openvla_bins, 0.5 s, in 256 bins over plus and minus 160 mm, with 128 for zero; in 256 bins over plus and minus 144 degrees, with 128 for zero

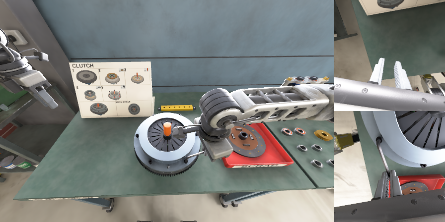R 132 132 371, 15 66 74, -24 -70 67, 6. L -419 -26 397, 0 71 70, 94 24 -25, 24. Base. Head 0 45. Camera 495, 0 -71 -71

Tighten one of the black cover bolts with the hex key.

129 137 118 128 137 137 0 128 128 128 128 128 128 55 128 128 128 128 128
